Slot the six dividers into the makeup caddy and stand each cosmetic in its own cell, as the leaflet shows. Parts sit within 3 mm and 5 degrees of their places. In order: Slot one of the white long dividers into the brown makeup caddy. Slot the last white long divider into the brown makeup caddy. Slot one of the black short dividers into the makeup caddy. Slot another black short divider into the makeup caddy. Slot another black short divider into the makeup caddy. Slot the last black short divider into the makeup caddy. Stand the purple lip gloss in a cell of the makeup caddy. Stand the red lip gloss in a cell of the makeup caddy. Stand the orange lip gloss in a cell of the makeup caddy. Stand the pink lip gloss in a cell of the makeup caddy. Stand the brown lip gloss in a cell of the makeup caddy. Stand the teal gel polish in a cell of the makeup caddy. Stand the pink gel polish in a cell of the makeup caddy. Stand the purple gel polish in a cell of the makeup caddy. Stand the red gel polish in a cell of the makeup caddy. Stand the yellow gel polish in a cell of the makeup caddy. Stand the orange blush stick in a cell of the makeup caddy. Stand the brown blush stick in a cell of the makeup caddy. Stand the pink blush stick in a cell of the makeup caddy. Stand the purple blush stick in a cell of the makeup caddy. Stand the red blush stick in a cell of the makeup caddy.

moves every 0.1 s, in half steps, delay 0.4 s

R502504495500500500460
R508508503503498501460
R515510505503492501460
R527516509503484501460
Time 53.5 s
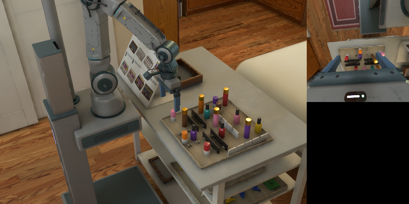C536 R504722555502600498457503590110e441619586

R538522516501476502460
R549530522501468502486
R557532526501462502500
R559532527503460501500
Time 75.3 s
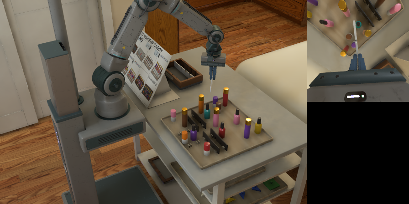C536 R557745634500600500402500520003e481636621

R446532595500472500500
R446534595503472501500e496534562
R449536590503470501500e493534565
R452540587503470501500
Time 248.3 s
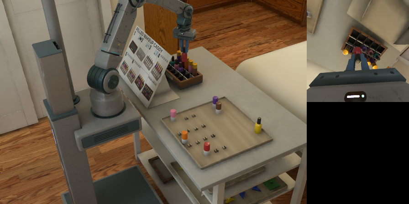C536 R529740695500600500411500545015e473640638

R499578498
R501582497
R499578498
R499566498
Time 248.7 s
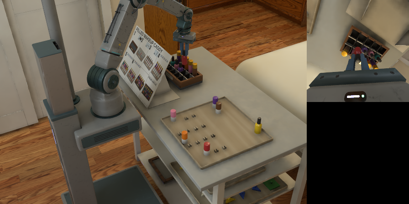C536 R529746695500600500411500545015e474642640

R500546496
R500526496
R501510497
R501504497501500502500
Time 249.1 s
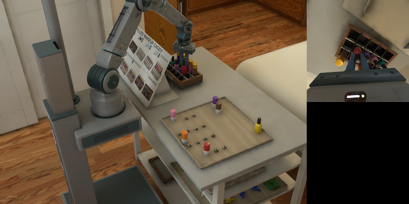C536 R529762696500600500411500545015e478648644

hold
hold
R499506498
R500510500
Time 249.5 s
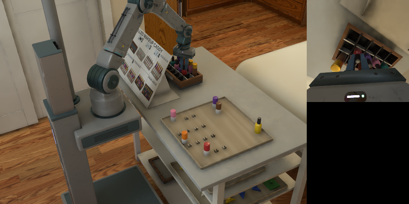C536 R529767696500600500411500545015e480651646

R501512497
R501510497500500500510
R501506497500500500509
hold
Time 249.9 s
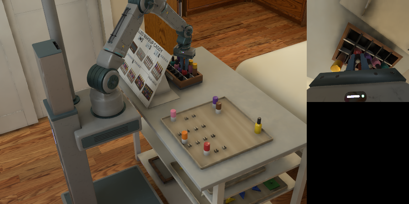C536 R529767696500600500411500545015e481651646

R501502497
R500500496
R501488497
R501472497
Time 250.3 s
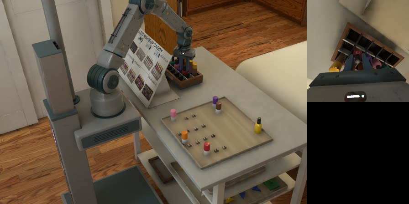C536 R529769696500600500411500545024e481652647

R502442495
R508422486
R521418466
R536436443500502500512
R551466421
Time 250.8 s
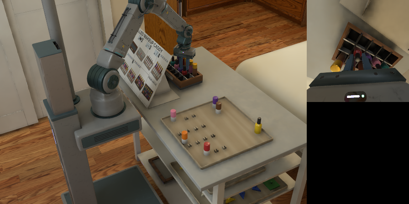C536 R529766696500600500411500545024e480651646

R561492406e511496485
R566508398e519504488
R566512398
R566512398
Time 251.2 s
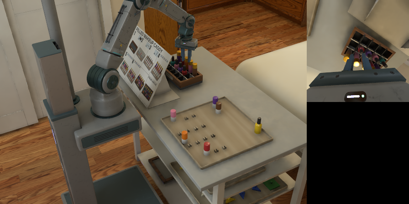C536 R532751690500600500411500546026e478643638

R567512400
R567512400
R566512398
R566510398
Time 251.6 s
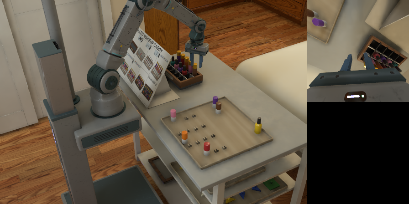C536 R545750670500600500411500546036e483642631

R566512398
R567512400
R564512399
R564512399
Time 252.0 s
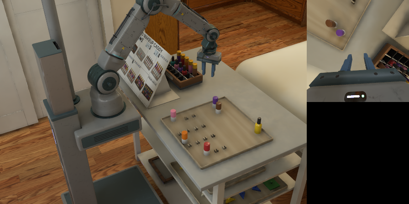C536 R558752650500600500411500546036e492644622

R565512400e526520484
R565510400e526524484
R563508401499502498500
R559506401
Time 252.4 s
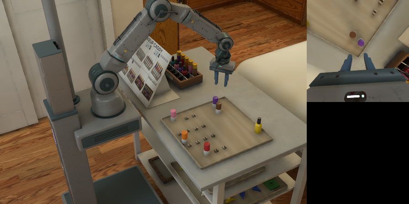C536 R571754630500600500411500546036e500648614

R556504404
R550502406
R545498410
R541498416501500497500
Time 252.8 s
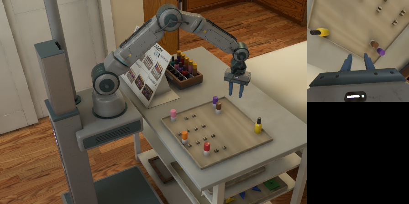C536 R585757609499600500411499546036e509655605

R543508422
R534510442
R518506468
R501500487
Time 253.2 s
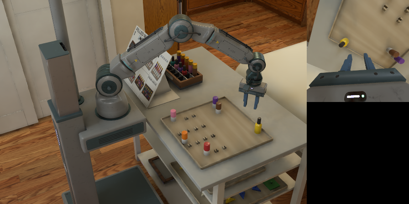C536 R597758589500600500412500547036e514661596

hold
hold
hold
hold
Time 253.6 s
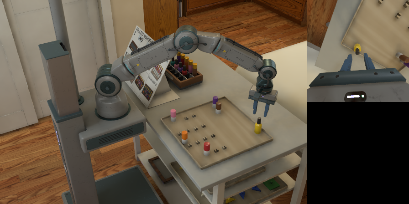C536 R604759577499600501412499547036e519668589

R496500500
R497508499
R497520497
R497538497
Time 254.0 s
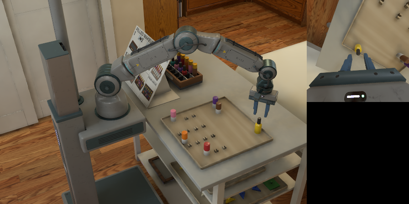C536 R604759577500600500412500547036e519669589

R497554497
R497554497499500498500
R495540498
R496522500
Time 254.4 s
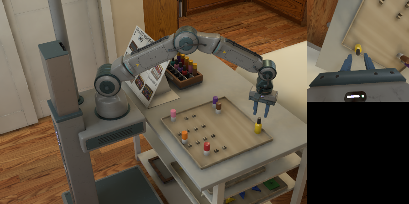C536 R604761577500600500412500547036e520669589

hold
hold
hold
R497500497500500500464
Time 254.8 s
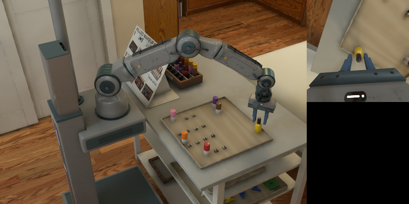C536 R604770576500600500412500547036e522673589

hold
hold
hold
hold
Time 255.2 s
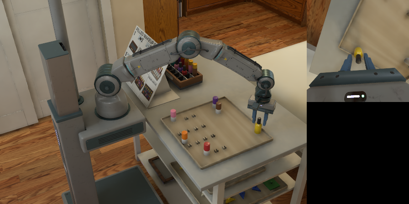C536 R604771577500600500412500547036e522674589

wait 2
R496500500
R494500500
hold
R493500498
hold
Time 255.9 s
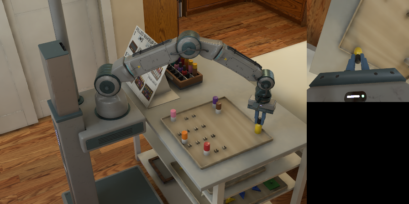C536 R604771577500600500412500547015e522674589

hold
R497488499
R496474501
R489452511
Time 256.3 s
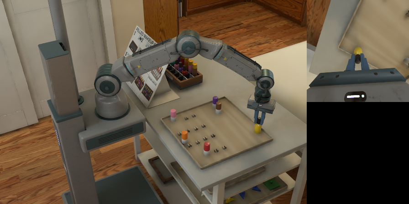C536 R604771577500600500412500547015e522673589

R478438526
R462438551
R447448574e476462554
R439456587501498502500e472464562
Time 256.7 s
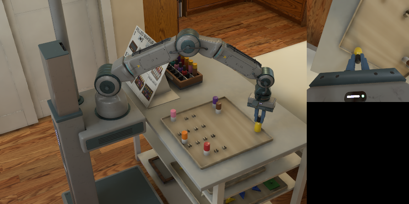C536 R604768577500600500412500547015e521672589

R438456590
R438460590
R436462591
R437466592500498500500
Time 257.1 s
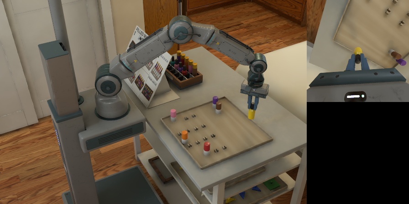C536 R596756589501600500412501547015e514660595

R435470593
R435472593
R435476593
R435478593
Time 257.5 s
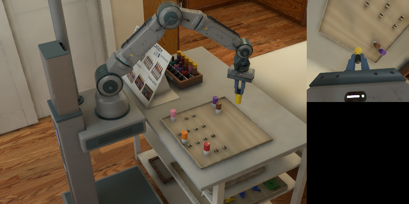C536 R584748608500600500411500546015e503648605

R435482593501498502500
R436484595
R434488596
R434490596500498500500
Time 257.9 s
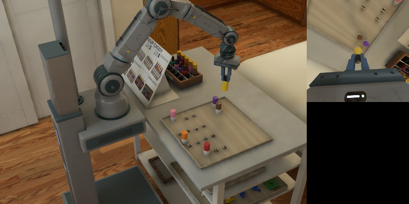C536 R571742627501600500411501546015e492640612

R433494594
R434496596
R434500596e492520557
R437504594
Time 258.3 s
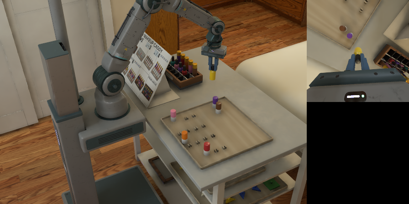C536 R559739647500600500411500545015e483636618

R440508589501498502500
R448510577
R461510562
R480510538
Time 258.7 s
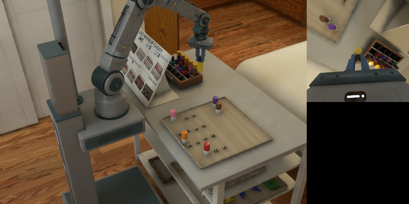C536 R545739668500600500410500544015e477635625

R501508515
R509504496
hold
R494500500
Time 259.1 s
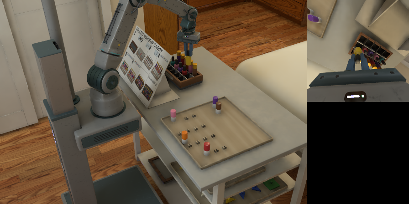C536 R532740686501600499410501543015e475638632

hold
hold
R504502494
R509502490
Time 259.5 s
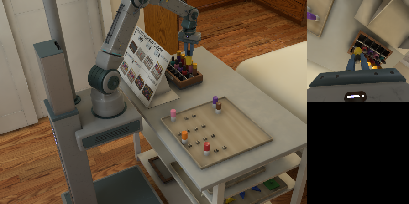C536 R534740686499600500410499544015e475639633

R506502493
R505502496
hold
hold
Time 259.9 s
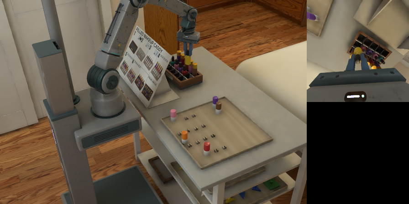C536 R534740686500600500410500543015e475639633

hold
hold
hold
hold
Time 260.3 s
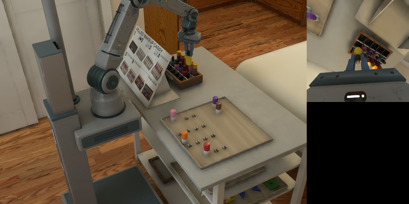C536 R534740686500600500410500543015e476639633

hold
hold
R500502500
hold
hold
R499500498
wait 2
R500510496
R500522496
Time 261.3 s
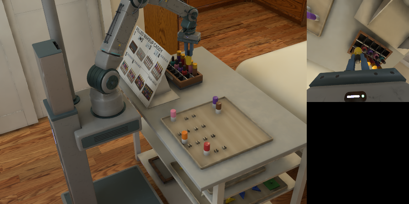C536 R534740686500600500410500543015e476639633

R502544495
R502562495
R502576495
R500582496
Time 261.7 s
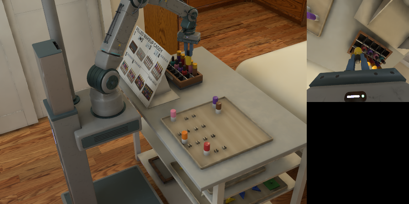C536 R534741686500600500410500543015e476639633

R499580496
R501570497
R501550497
R501530497
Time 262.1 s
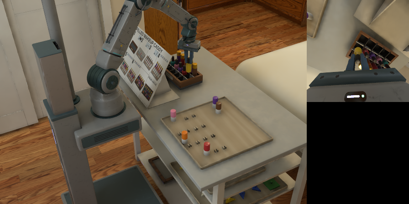C536 R534754686500600500410500543015e479643636

R499514498
hold
hold
hold
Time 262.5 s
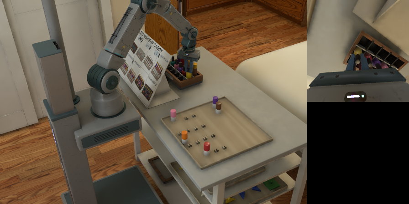C536 R534766686500600500410500543015e484649640

R501508497
R501514497
R501516497
R501512497500500500510
R499510498500500500509
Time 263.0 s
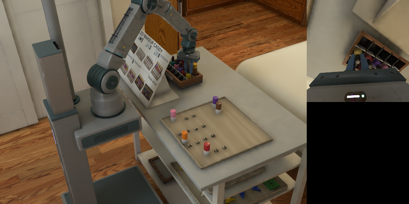C536 R534767686500600500410500543015e485649641

hold
hold
hold
R501510497
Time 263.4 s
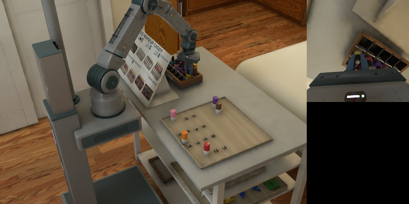C536 R534769686500600500410500543015e485650641

R501504497
R501488497
R501472497
R501448497
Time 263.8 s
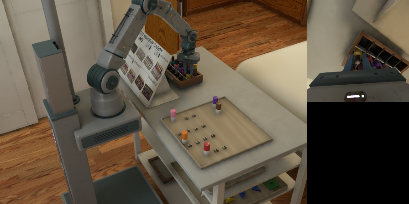C536 R534770686500600500410500543024e485650642

R503432492
R507442474
R515464449498500501523
R523490421496498501500
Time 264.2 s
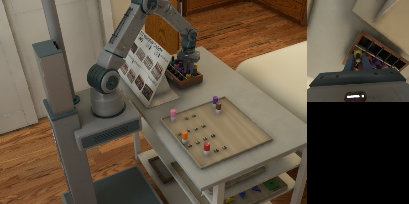C536 R534766686500600500410500543024e485649641

R530502399496498501500e498492488
R527512385495500504500
R524512382
R518512380496500501500
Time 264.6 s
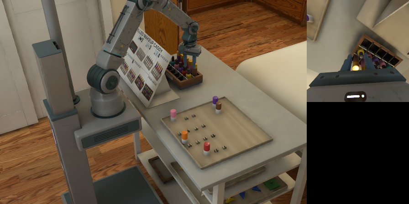C536 R535756680500600499410500543047e481643635

R514510379496498501500
R508510379494498502500
R503512379494500502500
R499512379494500502500
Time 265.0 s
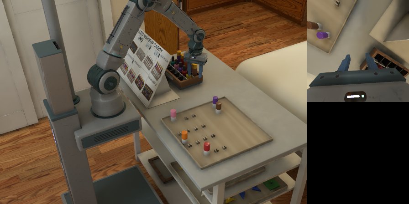C536 R540757657498600497410500543047e484641627

R493512381
R487510381496500501500
R481512381495500504500
R474512381
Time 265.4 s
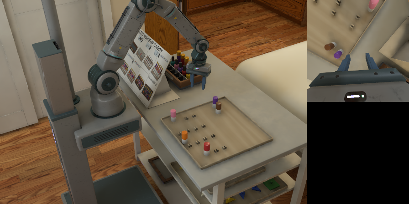C536 R541759632497600493409500542047e486638618

R470512383494498502500
R465510385
R460510389494500502500
R454510389
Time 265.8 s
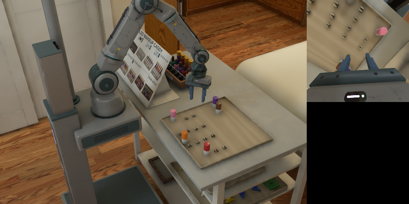C536 R537761609495599491409500542047e487636608

R451510393494500502500
R452510403
R457508420496498501500
R469506446
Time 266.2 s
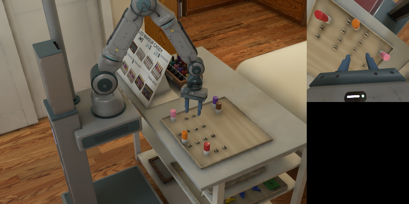C536 R530763586494599488409500541047e486634599

R482504468498500501500
R492502486
hold
R497500499
